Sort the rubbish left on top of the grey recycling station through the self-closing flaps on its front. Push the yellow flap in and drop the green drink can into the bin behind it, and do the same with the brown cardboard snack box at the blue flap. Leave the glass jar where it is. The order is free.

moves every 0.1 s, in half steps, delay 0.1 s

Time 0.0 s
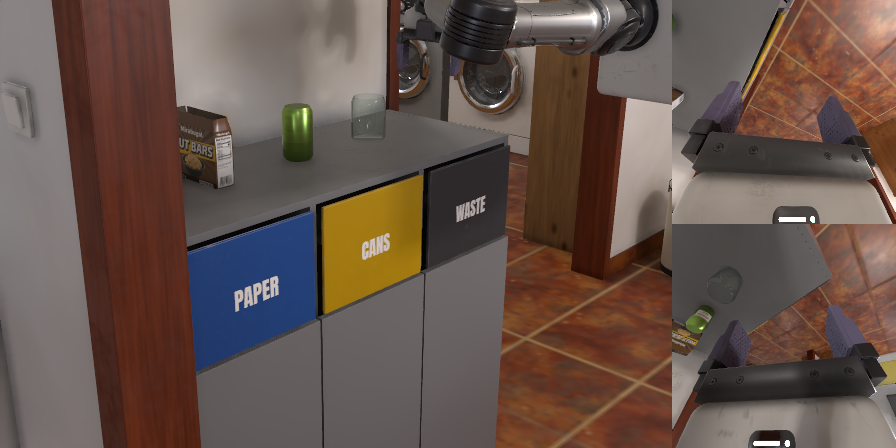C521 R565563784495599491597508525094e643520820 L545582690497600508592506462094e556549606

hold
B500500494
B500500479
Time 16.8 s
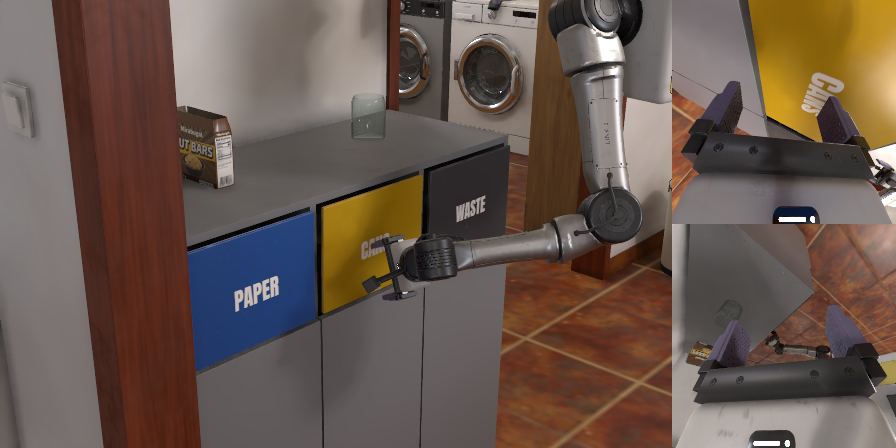C521 R582563803493599492600508505094e665520823 L525679669453545576477411540094e625641643

L514448461474506493500e512470445
L505436468470510493500e497464436
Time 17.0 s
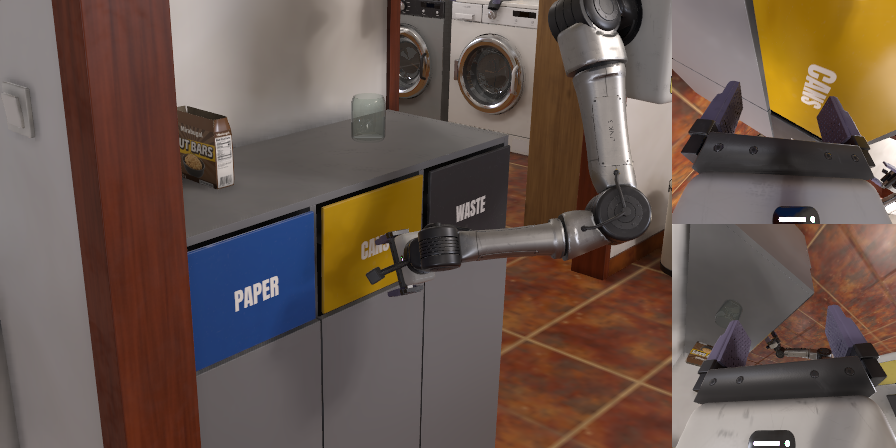C521 R582563803493599492600508505094e665520823 L527674665456553572476415547094e628639639

L493428480466514495500e479460435
L486424489466516495500e463458437
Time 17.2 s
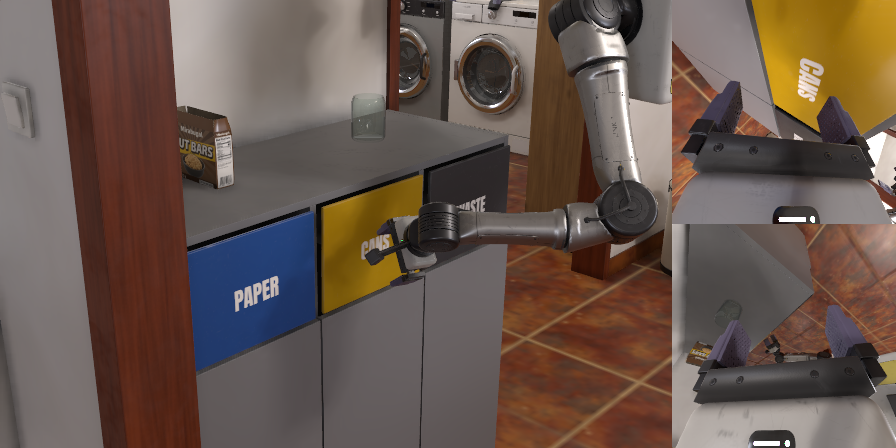C521 R582564803493599492600508505094e665520823 L527667661460562567477422558094e628635632

L484422493466516495500
L484422495468516495500
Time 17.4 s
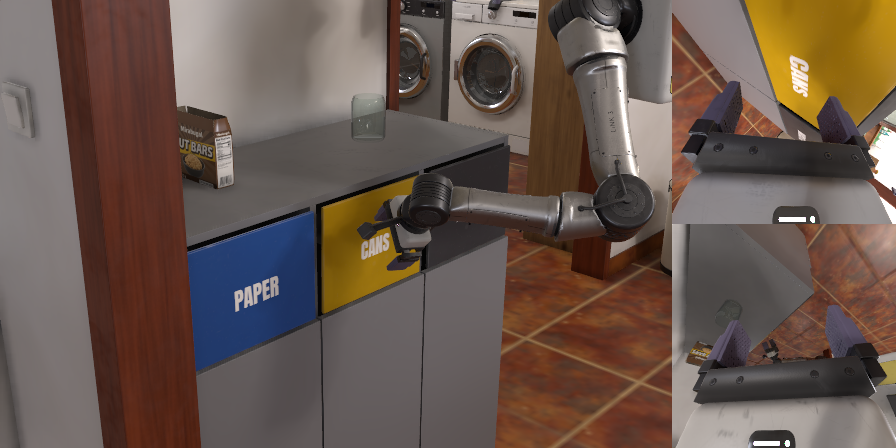C521 R582563803493599492600508505094e665520823 L526659660465571561479431569094e624631625

L482422495468518495500
L478420495466518497500
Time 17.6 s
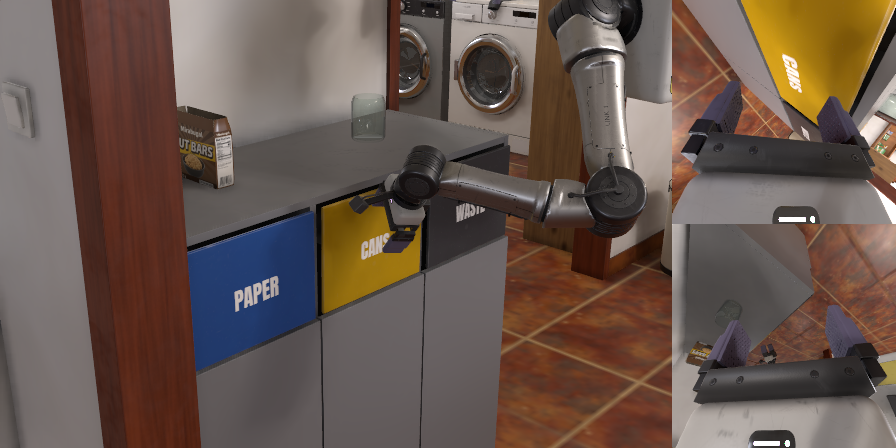C521 R582563803493599492600508505094e665520823 L524650660469579553482440578094e619626619

L474416497468520499500
L472414501470522499500
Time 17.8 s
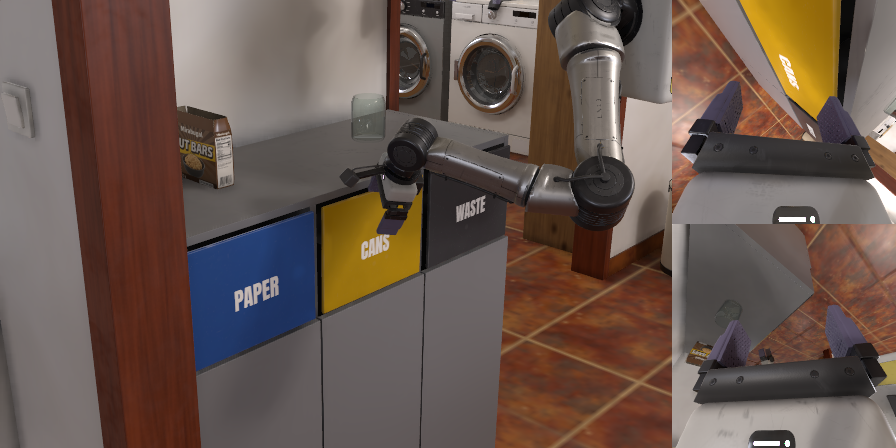C521 R582563803493599492600508505094e665520823 L521641659473585545488451586094e611620613

L466412505472524501500
L460410508472526505500
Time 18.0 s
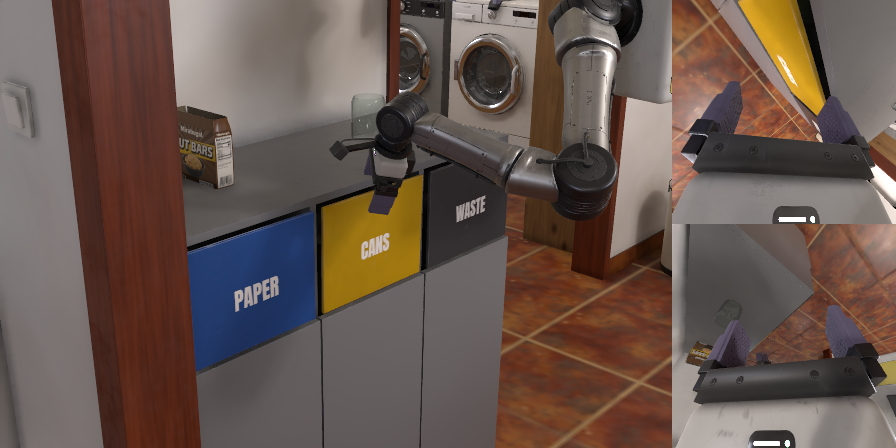C521 R582563803493599492600508505094e665520823 L518632659477590537495461592094e603613609

L457410514476530507500
L453412520482532507500
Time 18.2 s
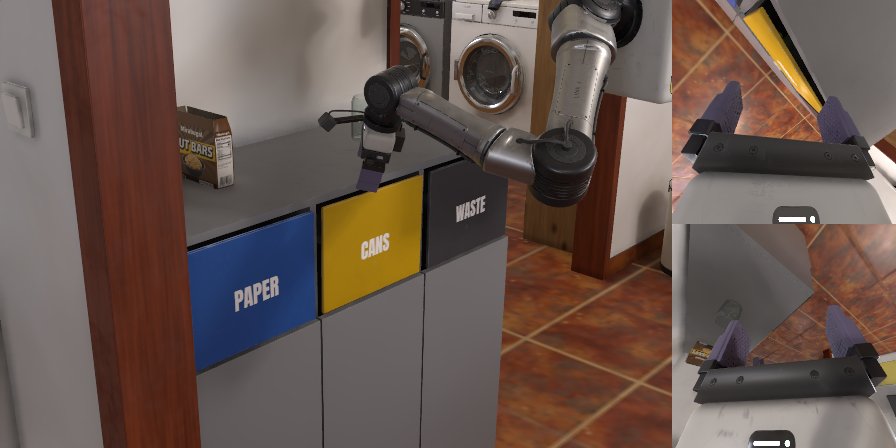C521 R582563803493599492600508505094e665520823 L514622660478593530505470595094e593606606

L447416524486534509500
L443420528489534512500
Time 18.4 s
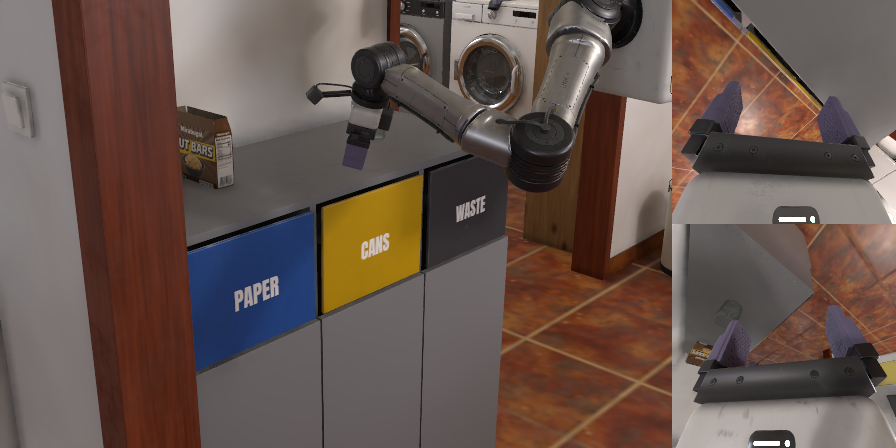C521 R582563803493599492600508505094e665520823 L509613663479594527518476595094e583600606

L437426535491534512500
L432432543493534514500
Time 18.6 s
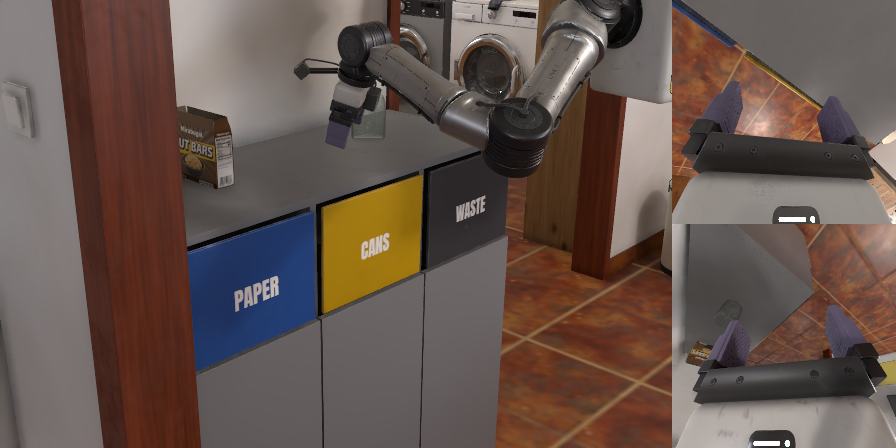C521 R582563803493599492600508505094e665520823 L502605666478594526531481593094e574594607

L424444553493532514500
L420458559493530514500
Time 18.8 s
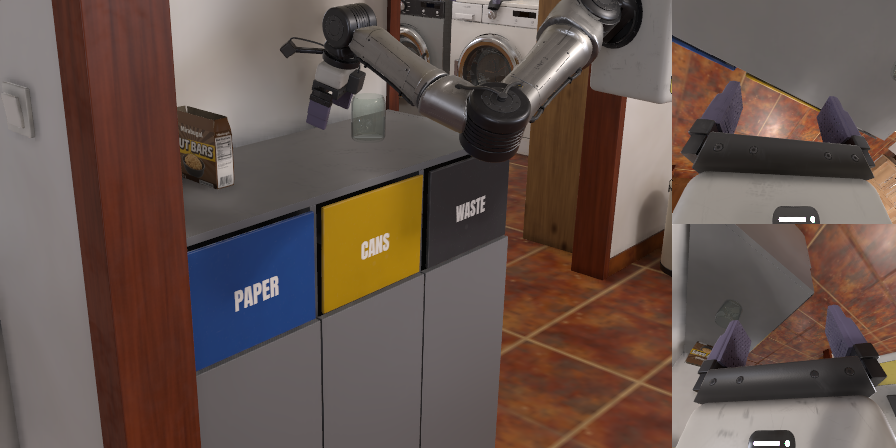C521 R582563803493599492600508505094e665520823 L495598671477594526544486589094e565588610

L419472566495528514500
L419484570497526516500
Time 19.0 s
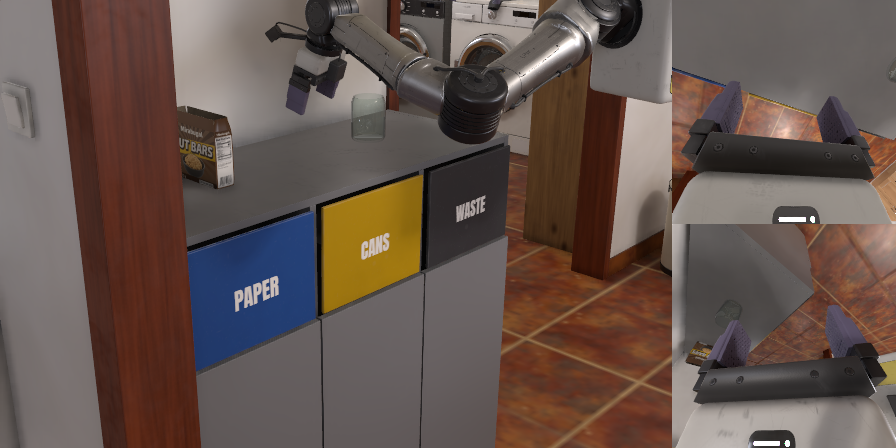C521 R581563803493599492600508505094e665520823 L486594677475593526554490584094e557582614

L421490567499522514500
L427492563499520512500
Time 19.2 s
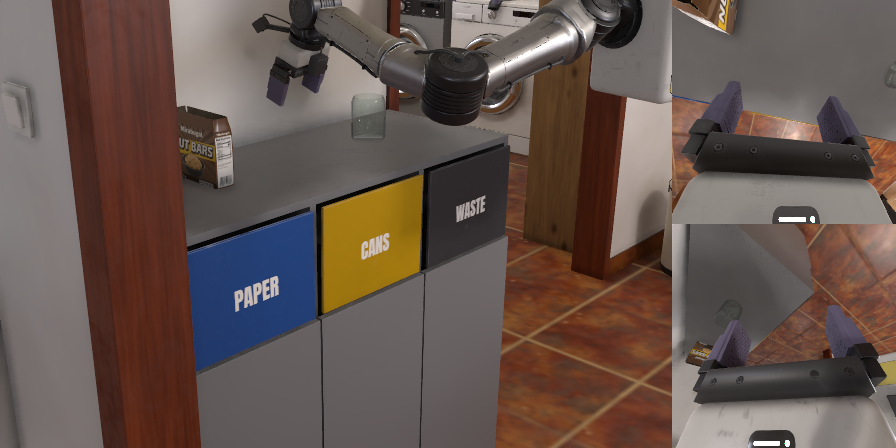C521 R582563803493599492600508505094e665520823 L477592685473592528562495578094e550575619

L438494553499516512500
L454496540500512510500
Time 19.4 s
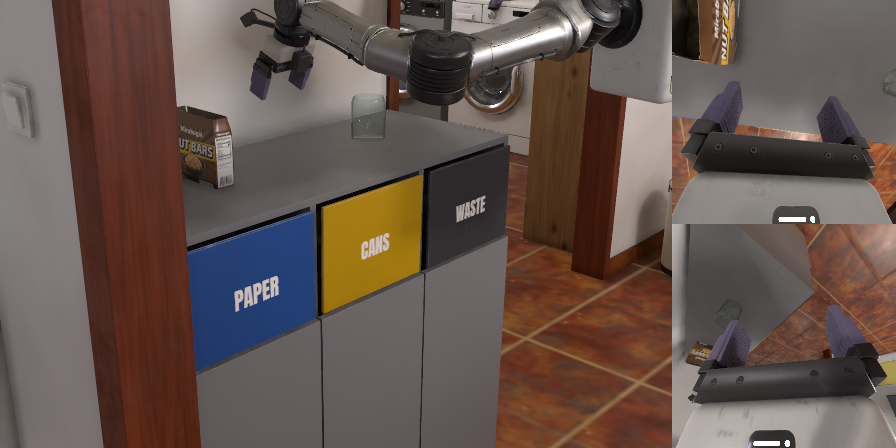C521 R581563803493599492600508505094e665520823 L470591692472591529568498574094e544568624

L475498521500506506500
L492500506500502502500
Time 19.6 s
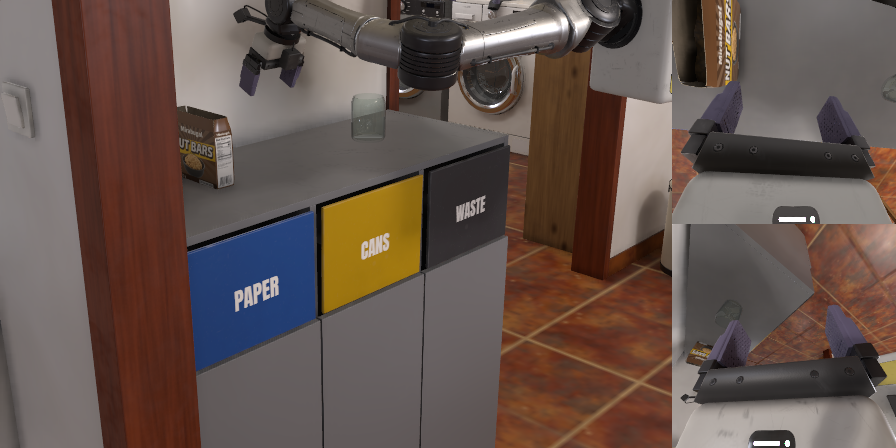C521 R581563803493599492600508505094e665520823 L466591695470590530570500571094e540564627

hold
hold
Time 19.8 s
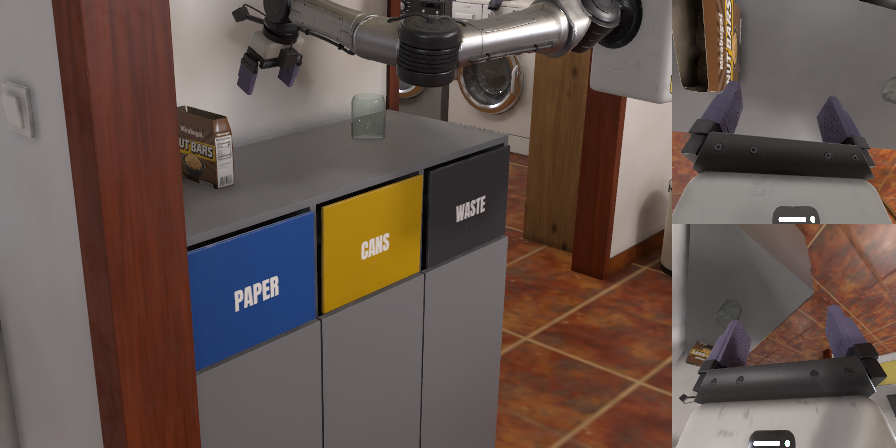C521 R582563803493599492600508505094e665520823 L465591696470590530571500571094e539562628

hold
hold
B499504500
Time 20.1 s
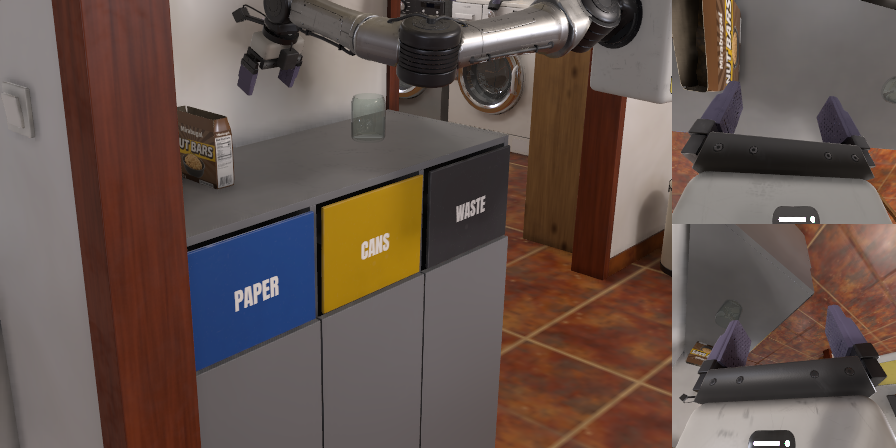C521 R582563803493599492600508505094e665520823 L465591695470590530571500571094e540563628

B497516500
B495532500
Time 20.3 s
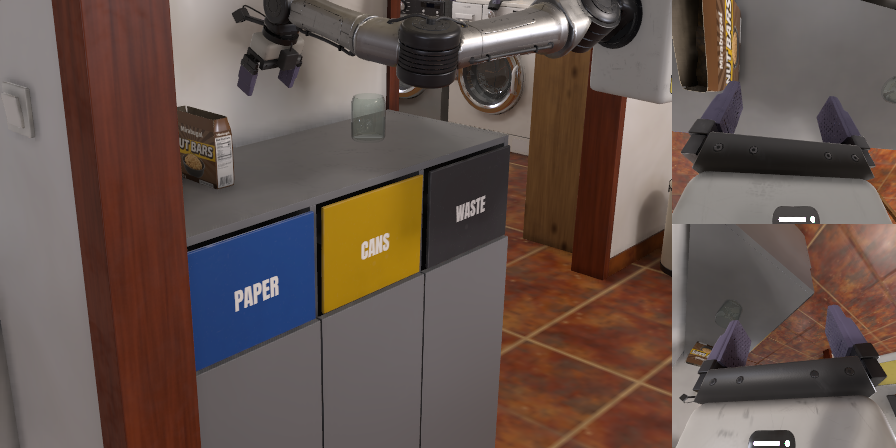C521 R581563803493599492600507505094e665520823 L465591695470590530571500571094e539563628

B492545500
L492494494 B491550501
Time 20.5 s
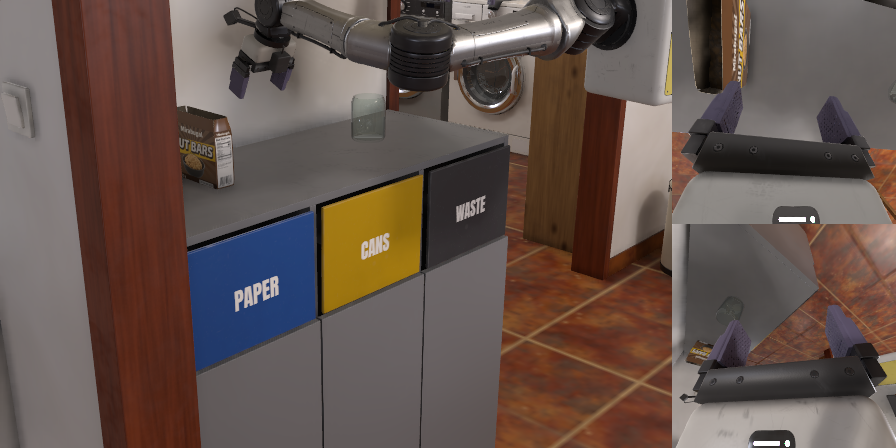C521 R576563797493599492600508505094e660520818 L459591690470590530571500571094e535563624

B492547500
B493537500
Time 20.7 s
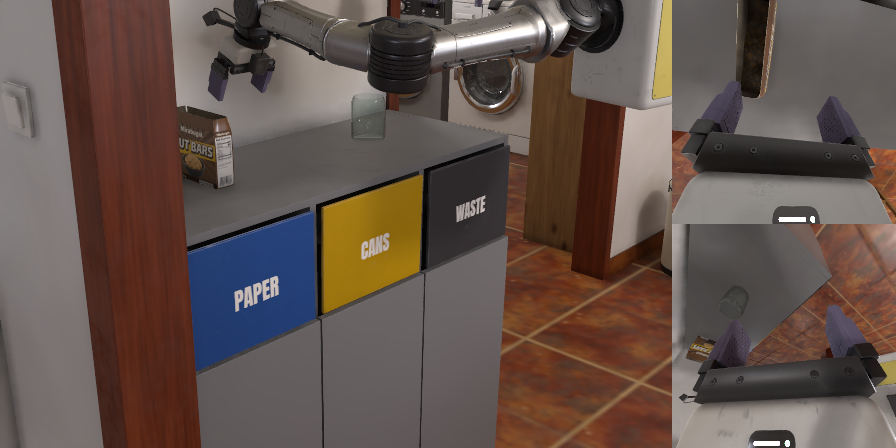C521 R567564788493599492600508506094e653520810 L451591680469590530570500571094e527563616

B496521500
hold
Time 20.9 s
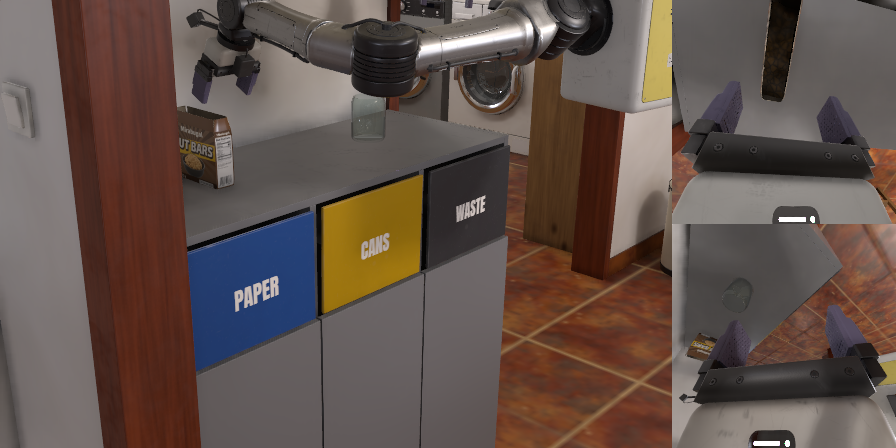C521 R562563783493599492600508506094e647520804 L445590675469590530571500571094e521563609

hold
hold
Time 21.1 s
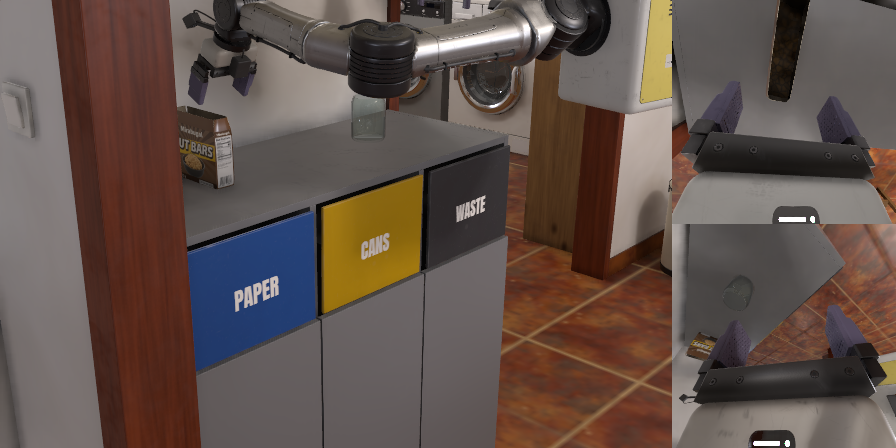C521 R561563783493599492600508506094e645520803 L445591675470590530571500571094e520563608

hold
hold
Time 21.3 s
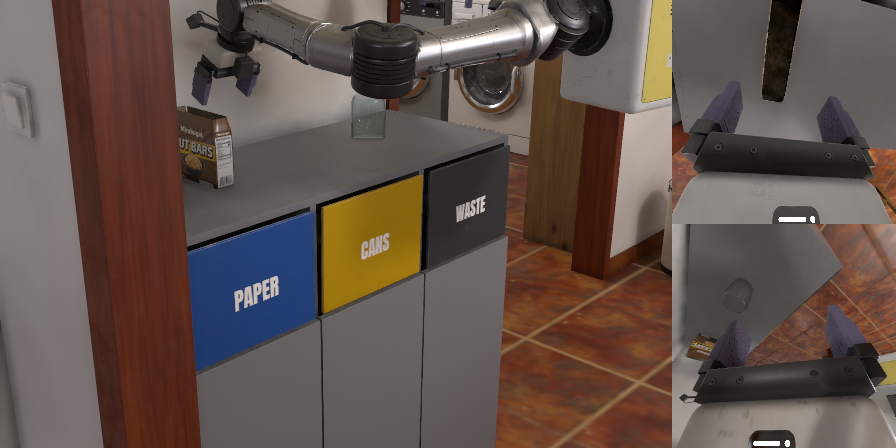C521 R562563784493599492600508506094e645520803 L446591676470590530571500571094e520563608

hold
hold
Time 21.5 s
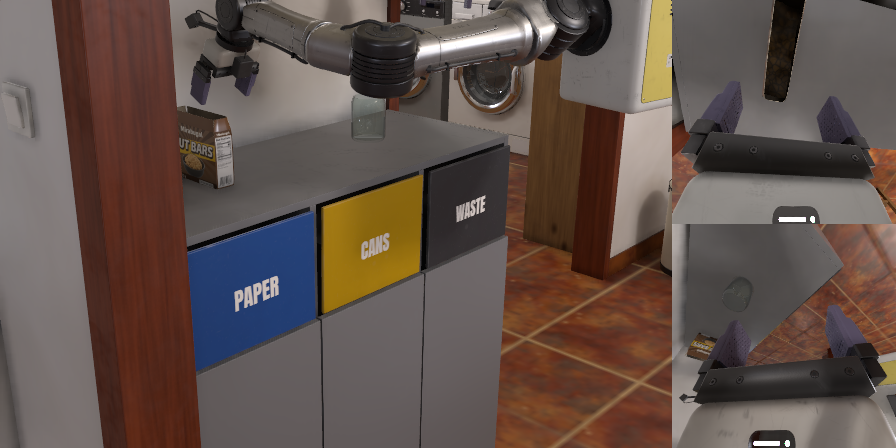C521 R562563783493599492600508506094e645520803 L446591675470590530571500571094e520563608

hold
hold
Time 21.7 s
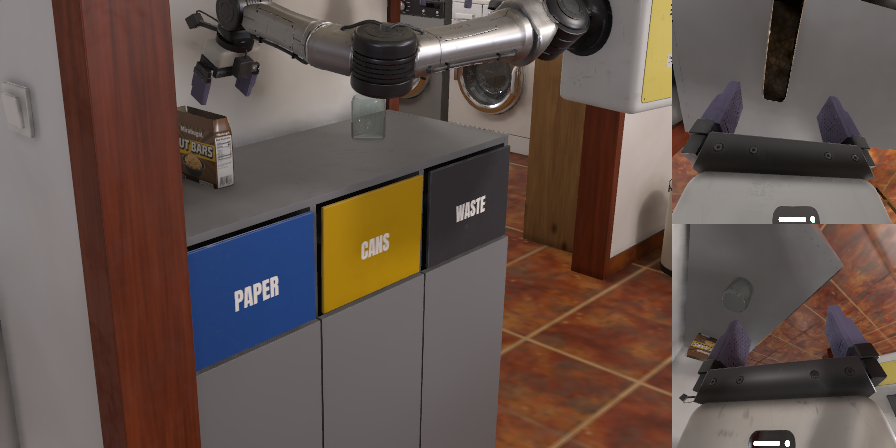C521 R562563783493599492600508506094e645520803 L446591676470590530571500571094e520563608

L486516503
L472534507502502502466
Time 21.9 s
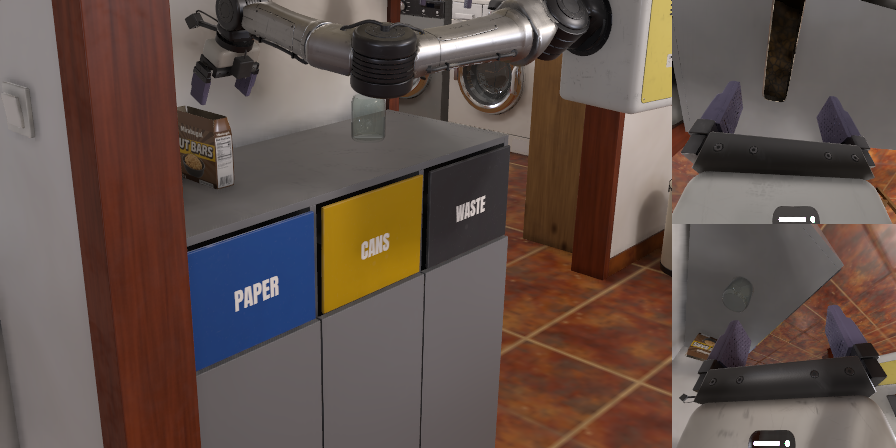C521 R562563783493599492600508506094e645520803 L445591675470590530571500571094e520563608

L474550507
L484560505
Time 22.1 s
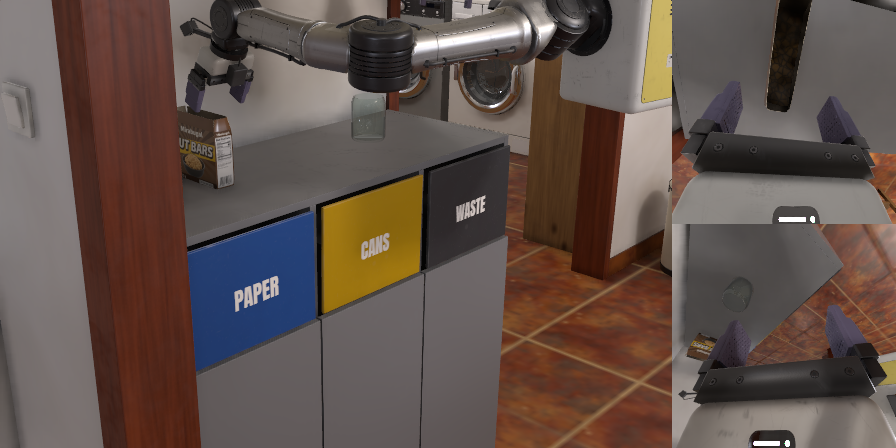C521 R562563783493599492600508506094e645520803 L442595676469590531571500570094e519561610

L492562504
L496556504
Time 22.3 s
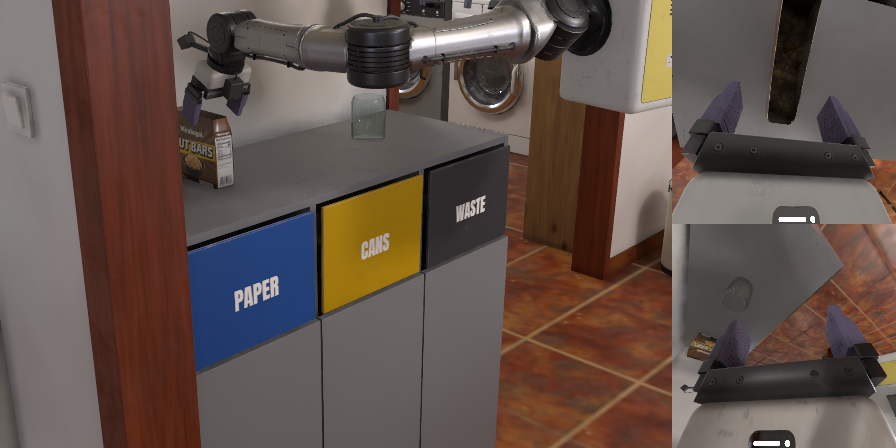C521 R562563783493599492600508506094e645520803 L441602677469590531571500570092e518560611

L496546504
L498536502
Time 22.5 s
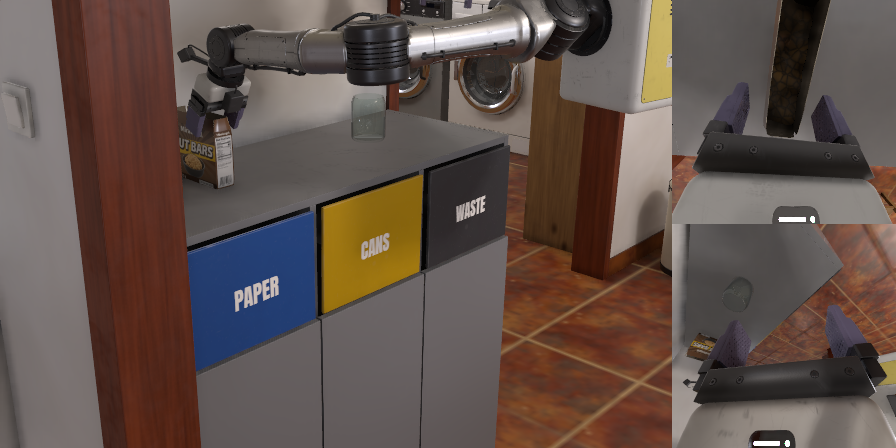C521 R562563783493599492600508506094e645520803 L440608677469590531571500570074e518560611

L498520502
hold
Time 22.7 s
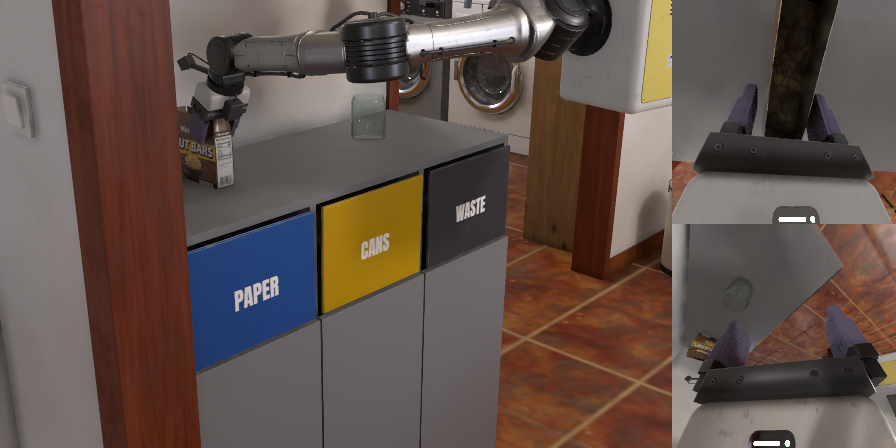C521 R562563783493599492600508506094e645520803 L440611678469590531571500570060e517559612

L500500500
hold
L500500500500500500497
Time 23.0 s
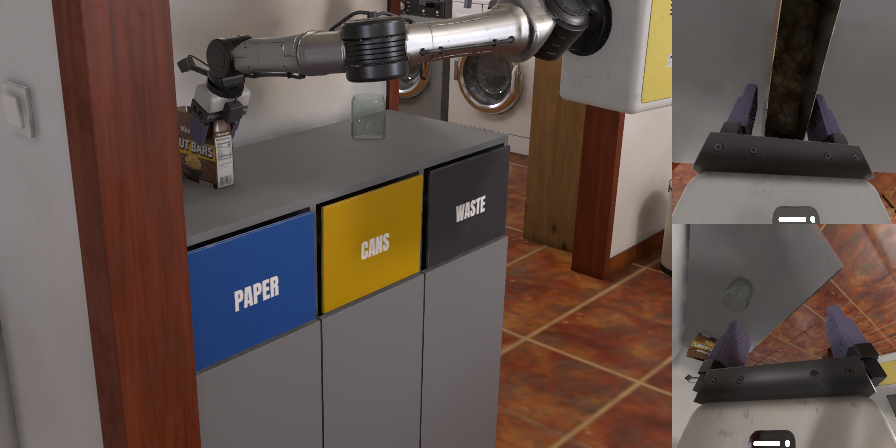C521 R562563783493599492600508506094e645520803 L440612678469590531571500570060e517559612

L500500500500500500497
hold
hold
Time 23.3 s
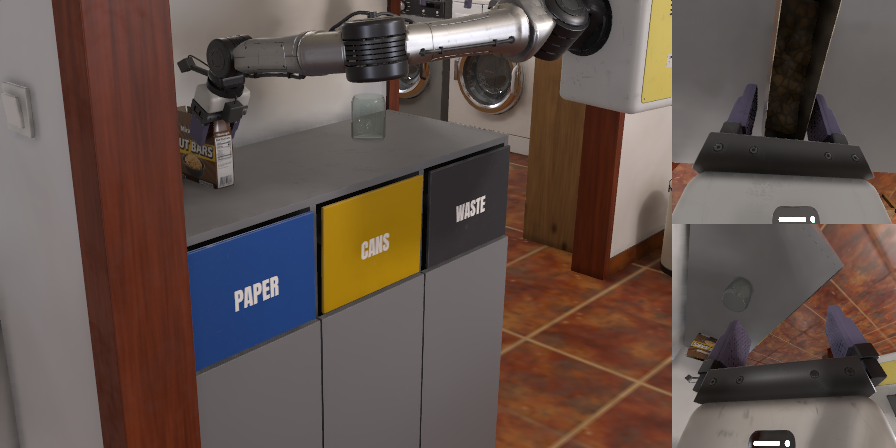C521 R562563783493599492600508506094e645520803 L440612678469590531571500570060e517559612

L500500500500500500497
L500500500500500500497
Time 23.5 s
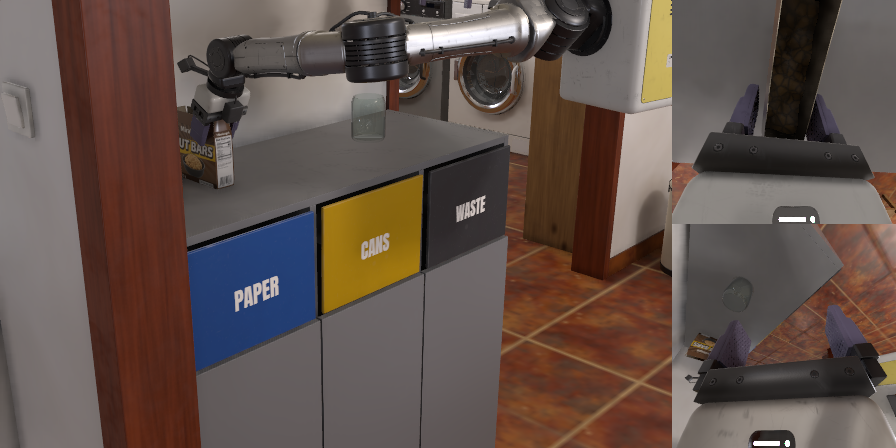C521 R562563783493599492600508506094e645520803 L440612678469590531571500570057e517559612

hold
L500500500500500500497
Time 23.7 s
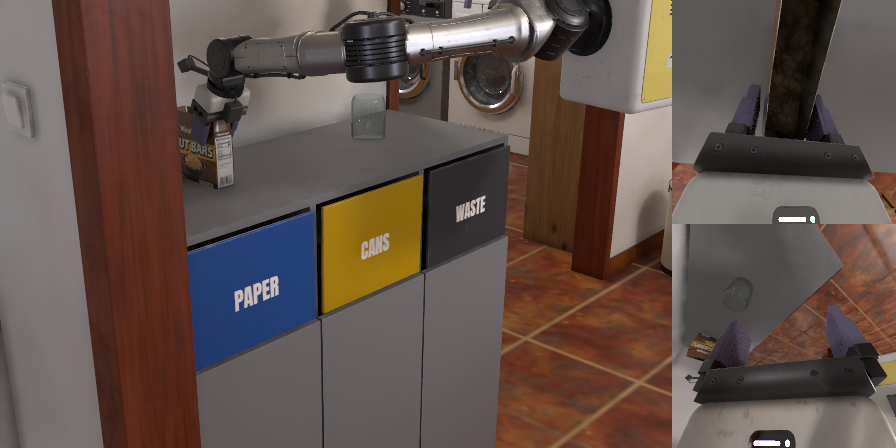C521 R562563783493599492600508506094e645520803 L440612678469590531571500570054e517559612

hold
L500500500500500500497
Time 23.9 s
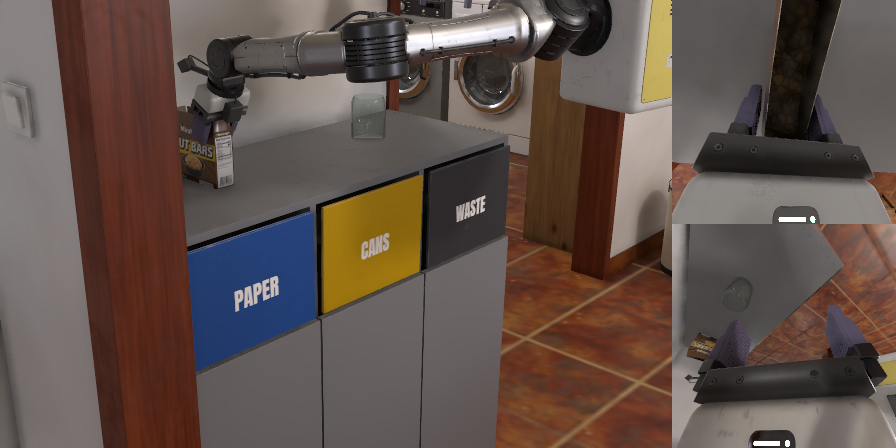C521 R562563783493599492600508506094e645520803 L440612678469590531571500570051e517559612

hold
L500500500500500500497
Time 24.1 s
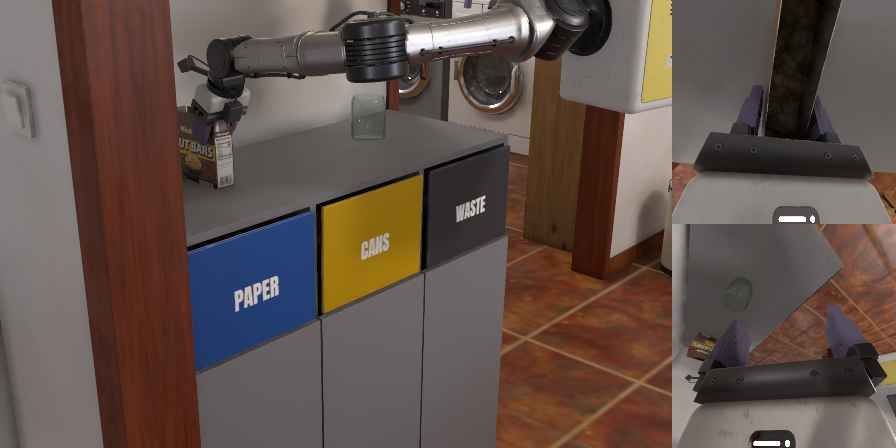C521 R562563783493599492600508506094e645520803 L440612678469590531571500570048e517559612

hold
L500500500500500500497
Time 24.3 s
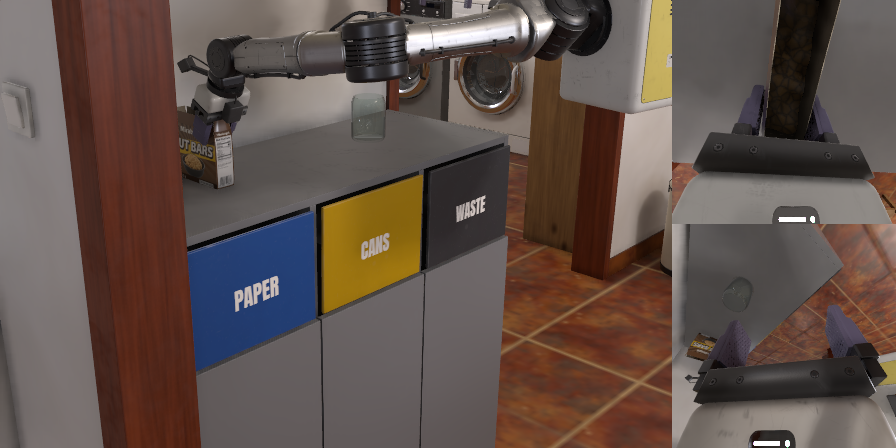C521 R562563783493599492600508506094e645520803 L440612678469590531571500570046e517559612

hold
L500500500500500500497
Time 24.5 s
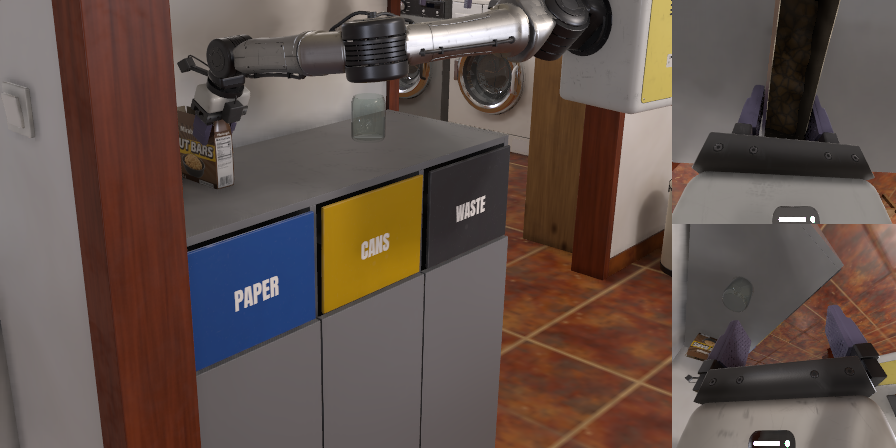C521 R562563783493599492600508506094e645520803 L440612678469590531571500570046e517559612

L502496498500500500497
L508482492500500500497
L513464487500500500497
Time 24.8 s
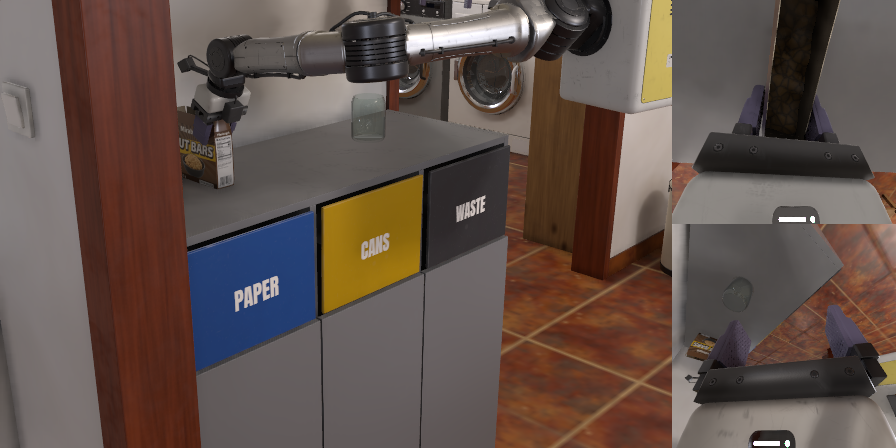C521 R562563783493599492600508506094e645520803 L440612677469590531571500570045e517559612

L517454483500500500497
L517456483500500500497
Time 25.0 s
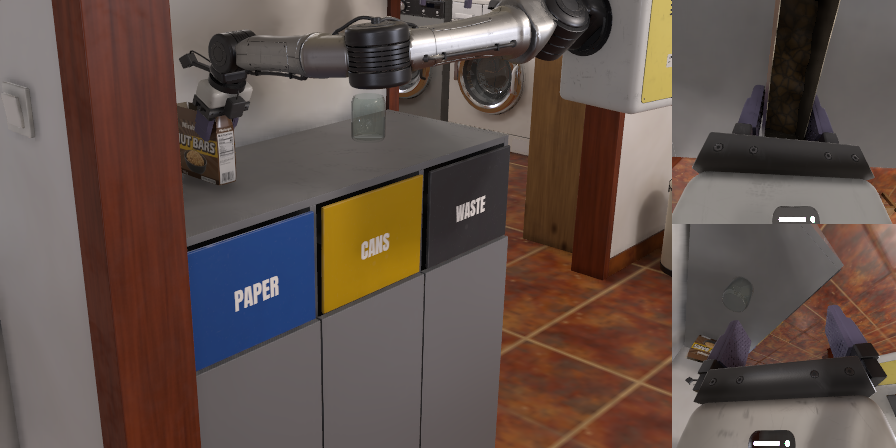C521 R562563783493599492600508506094e645520803 L442608676469590531571500570045e519561610

L510472490500500500497
L502490496500500500497
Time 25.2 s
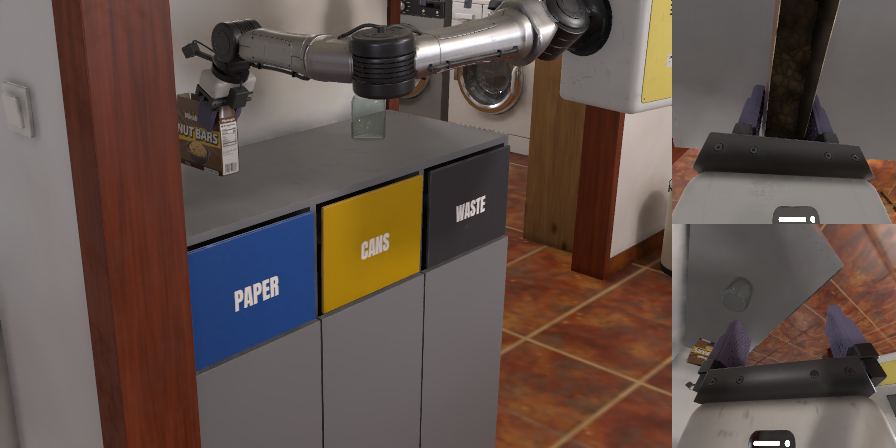C521 R562563783493599492600508506094e645520803 L444603674469590531571500570045e521564608

L498498500500500500497
L500500500500500500497
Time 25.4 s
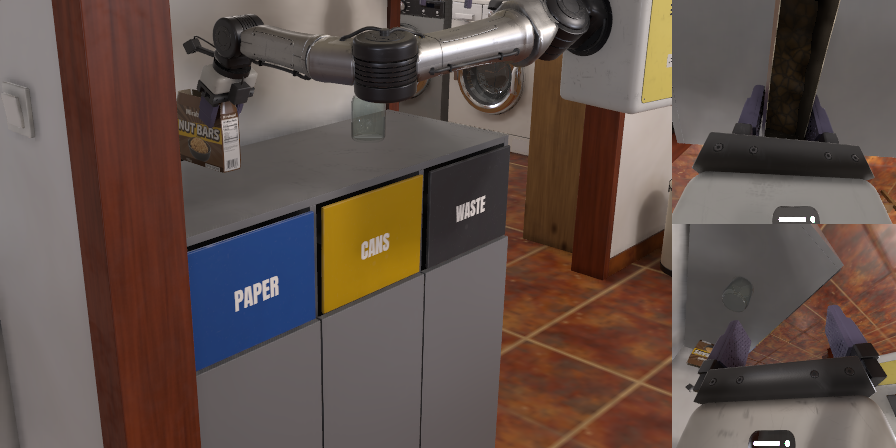C521 R562563783493599492600508506094e645520803 L444602674469590531571500570045e521565607

L500500500502500500497
L500498500502500500497
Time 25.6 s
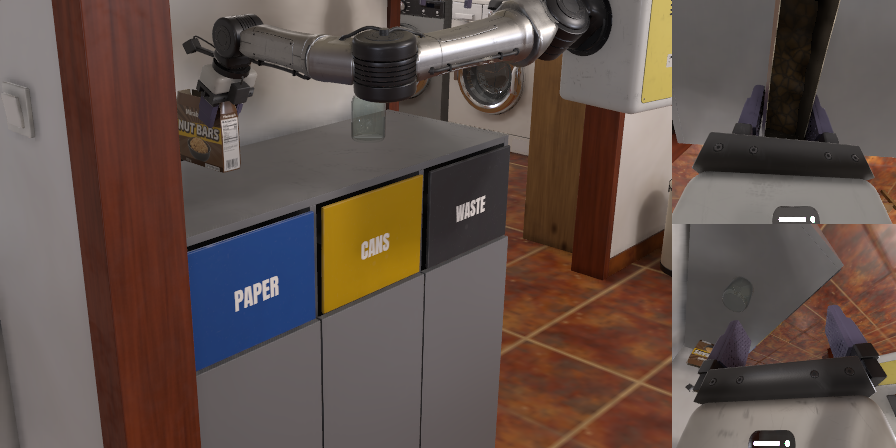C521 R562563783493599492600508506094e645520803 L444602674470590531571500570045e521564607

L506496492502494500497
L515494477502486496497
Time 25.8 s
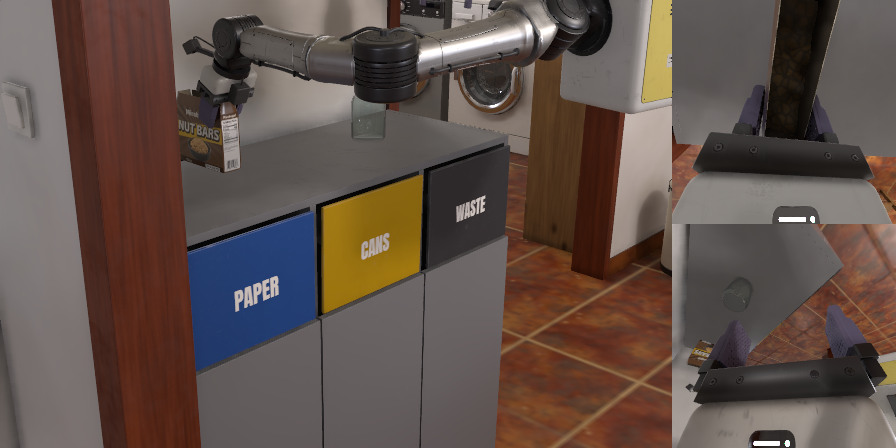C521 R562563783493599492600508506094e645520803 L444602674470590531571500570045e521565607

L526496459504478492497
L532494449506472490497
